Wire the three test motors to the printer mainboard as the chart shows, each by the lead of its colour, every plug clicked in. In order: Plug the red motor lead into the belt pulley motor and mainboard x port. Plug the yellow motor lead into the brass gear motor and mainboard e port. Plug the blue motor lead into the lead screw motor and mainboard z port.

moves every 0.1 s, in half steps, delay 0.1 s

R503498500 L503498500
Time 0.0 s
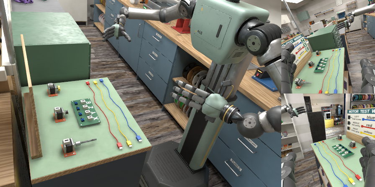C534 R483623563503507400400501497126t500425645i523574647m500574647r477574647e558601644 L559605414433508574571537560126t500576645i523426647m500426647r477426647e672610401

Li500498499r500498499
Li500490495r500490495
Li500486493r500486493
Li500480489r500480489
Li500485491r500485491
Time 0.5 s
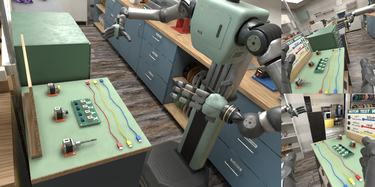C534 R483623563503507400400501497126t500425645i523574647m500574647r477574647e558601644 L559605414433508574571537560126t500576645i523412640m500426647r477412640e672610401

Li500487491r500487491
Li500491492r500491492
hold
hold
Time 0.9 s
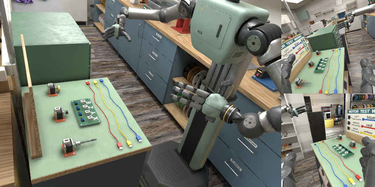C534 R483623563503507400400501497126t500425645i523574647m500574647r477574647e558601644 L559605414433508574571537560126t500576645i523399630m500426647r477399630e672610401

Ri500503499r500503499
Ri500511495r500511495 Li500499500r500499500
Ri500517491r500517491 Li500500501r500500501
Ri500521487r500521487 Li500500501r500500501
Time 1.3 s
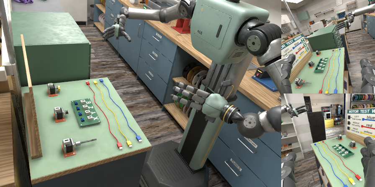C534 R483623563503507400400501497126t500425645i523583643m500574647r477583643e558601644 L559605414433508574571537560126t500576645i523397628m500426647r477397628e672610401

Ri500517489r500517489
Ri500512492r500512492
Ri500508494r500508494 Li500499499r500499499
hold
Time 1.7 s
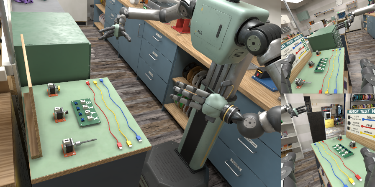C534 R483623563503507400400501497126t500424645i523602630m500574647r477602630e558601644 L559605414433508574571537560126t500576645i523399630m500426647r477399630e672610401

hold
R505498497499496507500t500504500m500496500 L502506501496504505500t500496500m500504500
R509498489498488516500t500507500m500493500 L502514504491510511500t500493500m500508500
R512496479494478526500t500510500m500490500 L499522507485518519500t500490500m500510500
R514496473493472535500t500511500m500490500 L497530508480522522500t500489500m500510500
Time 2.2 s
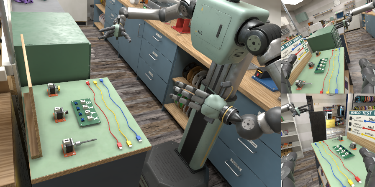C534 R484623561508506401401492491121t500429645i523603629m500568647r477603629e553597644 L559607415437508577572543554120t500570645i523399630m500432647r477399630e670606397

R512496472493470538500t500509500m500490500 L497532508478524524500t500491500m500510500
R513498474494470536500t500508499m500490499 L499530507478526524500t500492500m500511500
R513498480495474532500t500506499m500489499e442426492 L501524506480522522500t500494500m500511500
R512498489495482522500t500506500m500489500 L503516502485516516500t500494499m500511500
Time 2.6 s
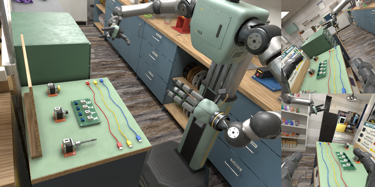C534 R487623555529506404411466471097t500440645i523603629m500555647r477603629e539582643 L558614417451510587570563532097t500560646i523399630m500445647r477399630e664594388

R509498495497490513500t500507500m500489500 L505510504490510510500t500494499m500511500
R507500495498492509500t500508500m500489500 L503506502493506505500t500493499m500511500
R507500495498492509500t500509500m500488500 L502504504495506506500t500492500m500512500
R505498497498494509500t500509500m500488500 L500504503495506506500t500491500m500512500
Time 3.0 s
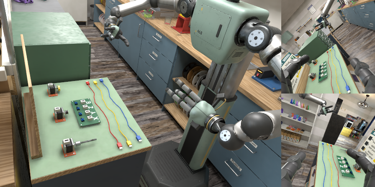C534 R488623554537507407418456464077t500447645i523603629m500542646r477603629e535576641 L559616417457513589568570523078t500553645i523399630m500458647r477399630e660591385

R505500497498494509500t500509500m500488500 L500506503495506506500t500491500m500512500
R505500497498492509500t500509500m500488500 L502504501493506505500t500491500m500512500
R505498497498492509500t500509500m500488500 L503504502493506505500t500491500m500512500
R508500493498494509500t500509500m500494500 L502506504495506506500t500491500m500506500
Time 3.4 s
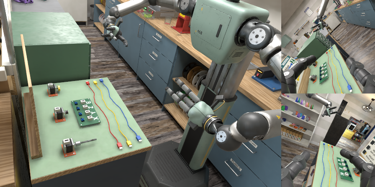C534 R489623553541508409423450461054t500457645i523603629m500528647r477603629e531574639 L559617417460515591565574516054t500544645i523399630m500472647r477399630e657590384

R508500493498492509500t500510500m500495500 L502506504495508506500t500490500m500506500
R508500493498490512500t500511500m500496500 L500506503492508507500t500489500
R506498492498488516500t500512499 L500508503490510510500t500488500
R510500490498488516500t500512499m500498500 L502510504490512510500t500488500
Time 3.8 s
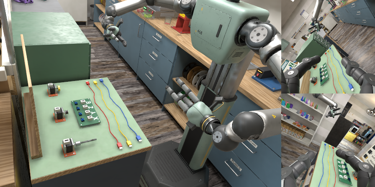C534 R490623552546510412430443457037t500467645i523603629m500522647r477603629e526574636 L558619418465517592562578509037t500533645i523399630m500478647r477399630e652589383

R509498489497486513500t500505499i500499500m500493498r500499500 L500508503490510510500t500496499i500499499m500507498r500499499
R507500491497486513500t500512497i500497503m500480493r500497503 L502506504490510510500t500489497i500502501m500519493r500502501
R507498488496486517500t500502500i500500499m500501500r500500499 L502508504490512510500t500497500i500499499m500499500r500499499
R511502486494480523500t500502501m500507502 L501514506486518514500i500497497r500497497e455486489
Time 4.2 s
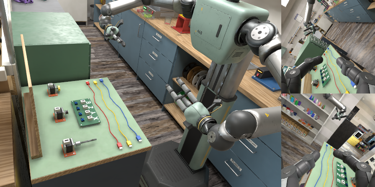C534 R491624550553513416440435452015t500478644i523601631m500510643r477601631e519573630 L558621418471522593556583498016t500523644i523401632m500489644r477401632e646588381

R512504484493474528500 L499518507482522519500t500500501i500497498r500497498e453468485
R509504479494472533500i500502499m500505502r500502499 L497518508478524521500i500496496r500496496e453458485
R510508477493466538500i500500501r500500501e456444447 L498522509473528524500e445452489
R515510478492462542500i500500501r500500501e461436446 L500524510472532526500i500498498r500498498e443450491
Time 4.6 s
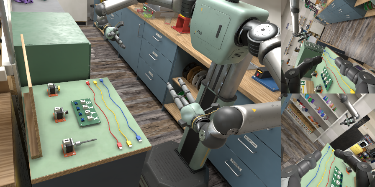C534 R492625546564522426466422447025t500477645i523603628m500520647r477603628e510565619 L558626420483531594541588478025t500522645i523399631m500480646r477399631e637580378

R515508481492462542500 L501522508470534525500e445458495
R516512480492462542500 L501522508470534525500e450460496
R513514480495462542500i500501499r500501499 L500522510470534525500e459462500
R513516480495462542500 L500522510469534523500e463462501
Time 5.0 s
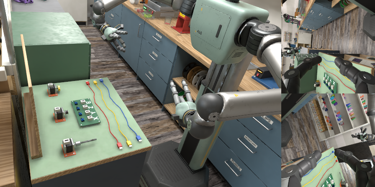C534 R495629542573540444507414449025t500478645i523601630m500520647r477601630e504555610 L558632421499549587515586452025t500522645i523397629m500480647r477397629e627571377

R515516478495462542500 L500522510470534522500e463460501
R515516478495462542500 L500522513470534522500e467458499
R513516480496462540500 L500520513468534521500e470458502
R515518481496460540500e492486475 L501520511468534521500e472456506
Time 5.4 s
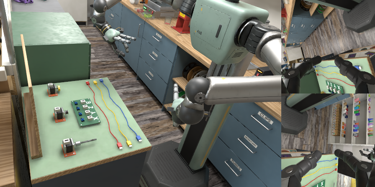C534 R498633538571560463547421461025t500478645i523601630m500520647r477601630e503548605 L557637423510568573485573434025t500522645i523398629m500479647r477398629e621562378

R515522481499460540500e491498480 L500522510468534518500e468454508
R515522478500460541500 L498522512468536518500e465456508
R515524478500460541500 L500522513466536517500e463468511
R516524480502458540500 L503522512465536515500
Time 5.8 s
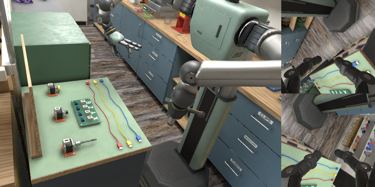C534 R500639534558580482577440481025t500478645i523601630m500520647r477601630e501546601 L557643425516584551457553426025t500522645i523398629m500479647r477398629e615553380

R518524481504460539500 L503522512466534514500
R517526478507460539500 L501522511466534511500
R517528478510460539500 L501522511464534510500
R517530478512460540500 L500524513463534509500
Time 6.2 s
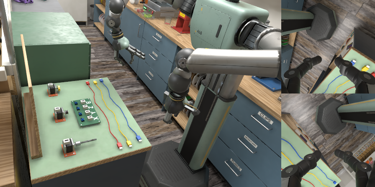C534 R503645530535594501593465506025t500478645i523601630m500520647r477601630e499542591 L557648426517596523434529431025t500522645i523398629m500479647r477398629e606550383

R519532479513460538500 L500524513461534504500e422470537
R518530481515462535500 L503524512462532503500e413466548
R519530482517464534500 L503522512465528503500e416476551
R517528485515470530500 L503518510470524502500
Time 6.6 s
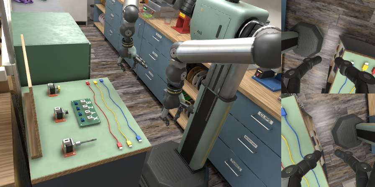C534 R505652526506598517594489532025t500478645i523601630m500520647r477601630e496539572 L557654428515598492417508444025t500522645i523398629m500479647r477398629e590545392

R514522488511478524500 L502514507476518501500
R509512492508486516500 L502508507484512500500
R505504497505492507500
L503500502
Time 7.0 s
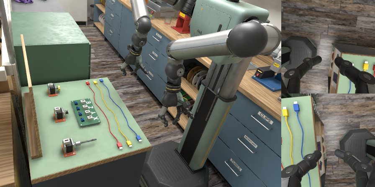C534 R507656524487596524589500546025t500478645i523601630m500520647r477601630e497540559 L557656429513596475411500454025t500522645i523398629m500479647r477398629e581545398

hold
hold
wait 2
R503498502
L503498502
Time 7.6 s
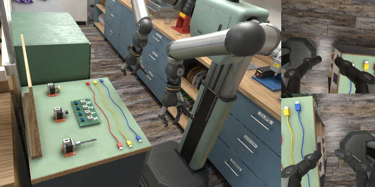C534 R507656524487596525589500546025t500478645i523601630m500520647r477601630e497540559 L557656429513596475411500454025t500522645i523398629m500479647r477398629e581545398

R503498502
hold
hold
hold
B505497500
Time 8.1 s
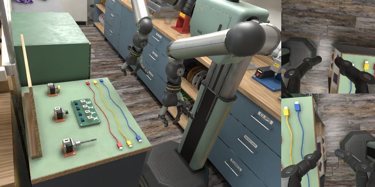C534 R507656524487596525589500546025t500478645i523601630m500520647r477601630e497540559 L557656429513596475411500454025t500522645i523398629m500479647r477398629e581545398

B514491499
B525485498
B535479498
B543475498
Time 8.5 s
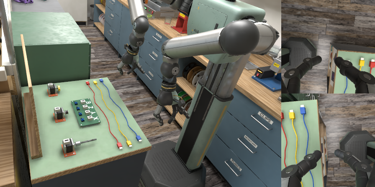C534 R497656525487596525589500546025t500478645i523601630m500520647r477601630e486540560 L546656430512596475411500455025t500522645i523398629m500479647r477398629e569545399

B547472497
B546473497
B544474497
B539477498
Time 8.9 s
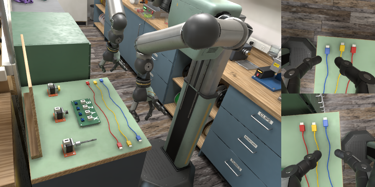C534 R472657527488596525589499545025t500478645i523601630m500520647r477601630e463540562 L521657432513596475411500455025t500522645i523398629m500479647r477398629e545545400

L507496501 B531481498
B522487498
B512493499
hold
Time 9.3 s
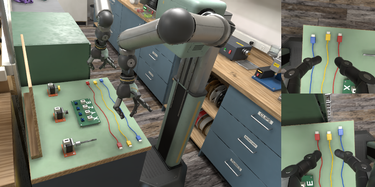C534 R460657529488596525589499545025t500478645i523601630m500520647r477601630e451540564 L508656433513596475410500456025t500522645i523398629m500479647r477398629e533545401

hold
hold
hold
hold
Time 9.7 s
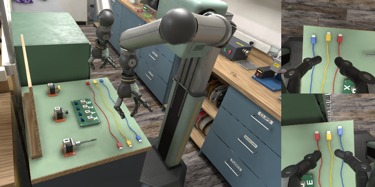C534 R462656529488596525589500545025t500478645i523601630m500520647r477601630e451540564 L510656433512596475410500456025t500522645i523398629m500479647r477398629e533545401

hold
hold
hold
hold
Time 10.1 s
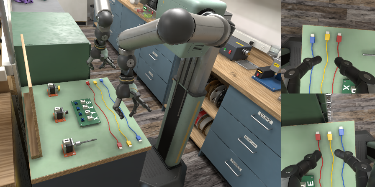C534 R461656529488596525589500545025t500478645i523601630m500520647r477601630e451540564 L509656433512596475410500456025t500522645i523398629m500479647r477398629e533545401

R502500501 L503500500
R485516503505500504500 L499510489497500498500
R469536506509498505500 L493524477492500497500
R455552508512496507500 L487536464491500495500
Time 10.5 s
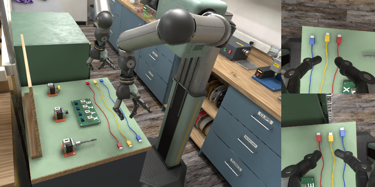C534 R458660529486595528589500545025t500478645i523601630m500520647r477601630e451543561 L509659430514595473410500456025t500522645i523398629m500479647r477398629e532546402

R451556507515496510500 L487542459488498496500
R458548508514498508500 L488542457488498496500
R471534505509498507500 L490538461488500496500
R485518506 L491532467490500497500
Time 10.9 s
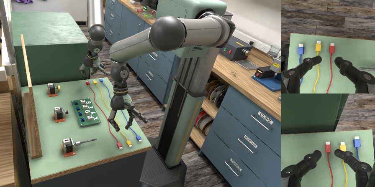C534 R448671531480591537588500547025t500478645i523601630m500520647r477601630e451551553 L505668421518592465411500455025t500522645i523398629m500479647r477398629e527553404

R498504503 L495522478492500497500
R503498502500500500500 L499510489
hold
hold
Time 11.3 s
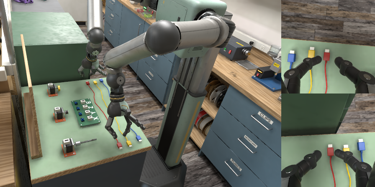C534 R448671531480591537588500547025t500478645i523601630m500520647r477601630e451552552 L505671418519591462411500455025t500522645i523398629m500479647r477398629e526555406

R502500501
hold
hold
R504510501 L503516502
R506524499500502500500 L504534501
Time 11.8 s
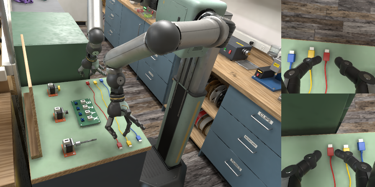C534 R448672531480591537588500547025t500478645i523601630m500520647r477601630e451553552 L505673418519591462411500455025t500522645i523398629m500479647r477398629e526556406

R506532499500504500500 L504538501
R506532499 L504534501
R504528501500502500500 L503528502
R504524501 L503524502
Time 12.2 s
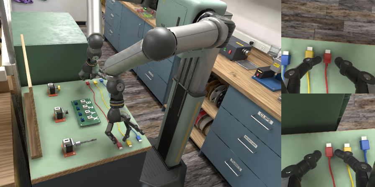C534 R449679531481590538589500545025t500478645i523601630m500520647r477601630e451558550 L505680418519591462411500455025t500522645i523398629m500479647r477398629e524562407

R504522501499502502500 L502520501
R504522501 L502518501e495508506
R502522501e499530504 L502512501
R500518500e498530509 L502506501
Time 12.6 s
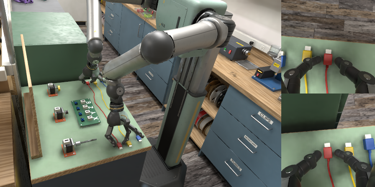C534 R449684531481591538590501545025t500478645i523601630m500520647r477601630e451563549 L505685418519591462411500455025t500522645i523398629m500479647r477398629e523565408

R503512502 L502500501500502500500
R503512502m500501500
hold
hold
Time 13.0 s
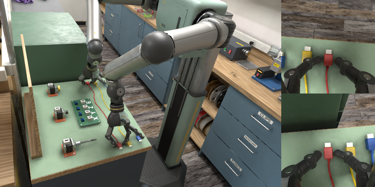C534 R449685531480590538589501545024t500478645i523601630m500520646r477601630e451565550 L505685418519591462410500456025t500522645i523398629m500479647r477397629e523565408

R503512502500500497500m500501501
hold
Rm500501501
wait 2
L499498502
Rm500501502
hold
Rt500499501
hold
Rm500502502 L500502503
L500506503
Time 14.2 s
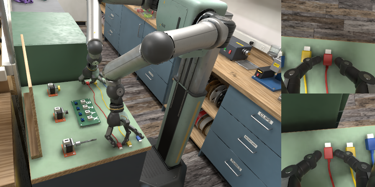C534 R449685531480590538590501545024t500478645i523601630m500520646r477601630e451565550 L505685418519591462410500456025t500522645i523398629m500479647r477397629e523565408

L502506501
Rm500503502 L502508501
hold
hold
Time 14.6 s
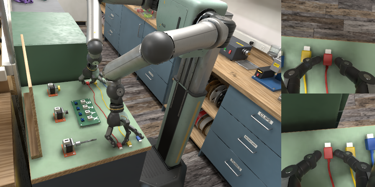C534 R449685531480590538590501545024t500478645i523601630m500519646r477601630e451565550 L505685418519591462410500456025t500522645i523398629m500479646r477397629e523565408

R502508501t500504500m500497500 L502504501t500497500m500503500
R502504501t500505500m500495500 L502502501t500496500m500504500
hold
R503504502t500506500 Lt500496500m500504500
Rt500511496i500499500m500485494r500499500 Lt500496500m500504500
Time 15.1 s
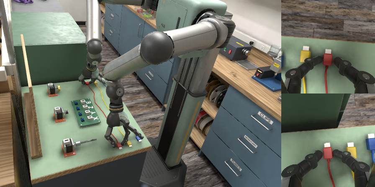C534 R448685530480591538590501545017t500480645i523601630m500515647r477601630e451564550 L505685418519591462410500456019t500520645i523398629m500483646r477397629e523565408

Rt500521491i500497503m500472486r500497503 Lt500491497i500502502m500514495r500502502
Rt500517493i500493505m500478490r500493505 Lt500480492i500506505m500528486r500506505
Ri500493505m500480491r500493505 Lt500479491m500529485
R505502504t500515494i500494505r500494505 Lt500481492i500506505m500526487r500506505
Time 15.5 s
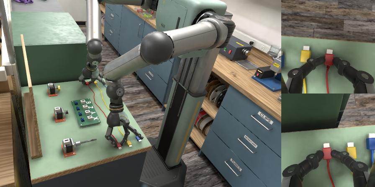C534 R449685531480591538589501545012t500483644i523594636m500513645r477594636e451565550 L505685418519591462410500456012t500517644i523402633m500487645r477399631e523565408

Ri500493504r500493504 Li500506505m500525487r500506505
Ri500493504m500481491r500493504 Lt500483493i500507505m500523489r500506505
R503492502i500493504r500493504 L502496501t500484493i500507505m500522489r500506505
R503470500i500493504r500493504 L502486501t500485494i500506504m500522490r500506505
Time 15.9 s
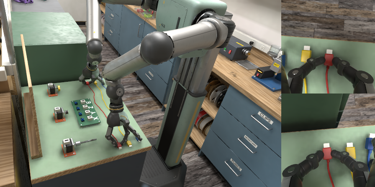C534 R449684531481591538589500545012t500483644i523586641m500513645r477589639e451564551 L505685418519591462410501456012t500517644i523409638m500487645r477401633e523565408

R497444490498500499500t500513496i500493504m500483493r500493504 L500472500i500506504m500521490r500506505
R493426477494500498500t500508497i500494503m500490496r500493504 L499462504t500489496i500505503m500515494r500507505
R488420460487500494500t500506498i500496502m500493497r500493503 L492458514t500494498m500508497r500506504
R481424441480500489500m500493497 L480460525502500501500
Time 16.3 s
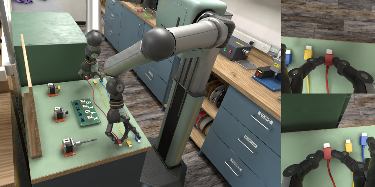C534 R447670525483593533589501545013t500483645i523580645m500514646r477581644e450554555 L504678419519591462410500456013t500517644i523415642m500486646r477410639e524560407

R475442432474500487500 L468464533505500504500i500502501r500504503
R472464429471500485500 L463474540508500503500t500494498r500504503e484480520
R470476425467500484500m500491497 L458480543509500505500e483486522
R472482426465500483500i500499500 L457484545511500506500i500502501r500499499
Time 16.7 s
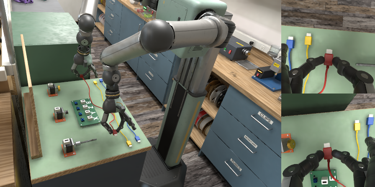C534 R441661509493599513590500544013t500483644i523579645m500514646r477577645e450549562 L496672427516593467410500456013t500517644i523417643m500486646r477414642e521556411

R473486425465500483500m500490496 L457486545511500506500
R473488422467500484500t500508497m500488495e497514508 L458488543511500506500
R471488418472500488500t500506498m500490496 L461496543509500505500
R468490408481500492500t500508497m500488495 L461504543
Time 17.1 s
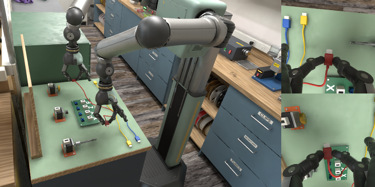C534 R435659492505599490590500544013t500483644i523577645m500514646r477577645e449552563 L486670437513596474410500456013t500517644i523418644m500486646r477416643e518556415

R471500405t500510496m500486494 L463514540498500499500
R472512406t500506498m500491497 L467524532491500495500
R475528416t500507498m500490497 L474528526487500494500
R479542430497500500500m500490496 L484526520487500494500
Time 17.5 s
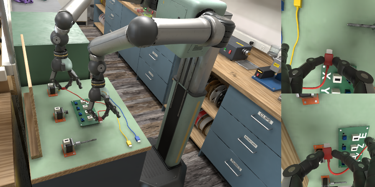C534 R428662472507599486590499544013t500483644i523578645m500514646r477577645e453558544 L479675444516594469410500455013t500517644i523418644m500486646r477416643e510561427

R484548446493500499500t500508497m500487495 L489520517488500496500e469514565
R489542463491500498500t500509497m500485494 L494516511490500497500e475506557
R493526479494500498500t500510496m500484493 L497508508493500499500e484504539
R499510492t500509497m500487495
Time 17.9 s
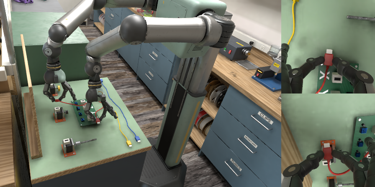C534 R425670463510598482590499544013t500483645i523578645m500514646r477577645e457567533 L477678446518591462411500455013t500517644i523418644m500486646r477416643e505563438

R502502497499500502500t500505498m500493497
Ri500501500r500501500
R503496502499500502500i500502499r500502499
R503498502i500502499m500492497r500503499 L502498501
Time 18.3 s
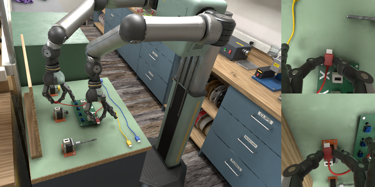C534 R425671462509598482589500545014t500483644i523579645m500514646r477578645e457567533 L477679446518591462411499455013t500517644i523418644m500486646r477416643e505563439

hold
Rm500491497r500500501
Ri500499501r500498501
L504500498
Ri500498501
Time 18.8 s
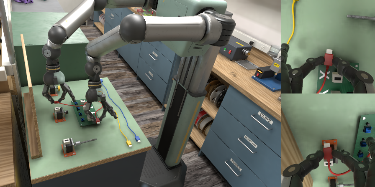C534 R425671462509598481589500545013t500483644i523579645m500514646r477579645e457567533 L477679446518591462410499455013t500517644i523418644m500486646r477416643e505563438

L504498501
hold
hold
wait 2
R506504499 L504512501
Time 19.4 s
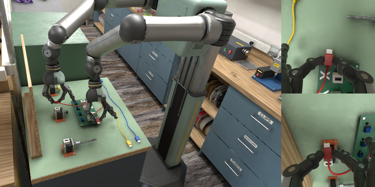C534 R425671462509598481590500545013t500483644i523578645m500514646r477578645e457567533 L477679446518591462410499455013t500517644i523418644m500486646r477416643e505563438

R508512493 L506524502
R509516492 L503522502
R511514493 L500514500500500500500
R508512496 L503510500
